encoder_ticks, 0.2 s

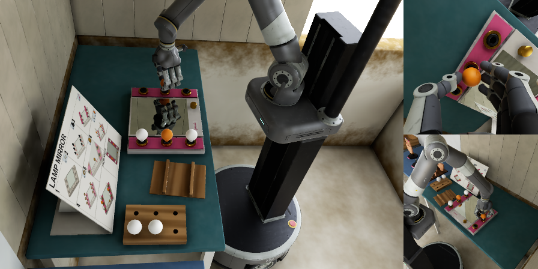R joints 45 30 2 116 -12 40 -159, 410 -332 937, 0 0 -100, -29 96 0, 40, tips 0 -31 175, 30 29 177, 0 33 178, -30 30 178. Torso joints 813. Base. Camera 745 837 1923, -29 -62 -73, -94 31 11
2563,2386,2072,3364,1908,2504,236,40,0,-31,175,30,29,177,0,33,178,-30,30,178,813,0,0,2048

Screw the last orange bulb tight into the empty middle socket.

2532,2386,2036,3365,1938,2503,424,23,0,-11,168,30,19,175,0,19,174,-30,20,175,813,0,0,2048
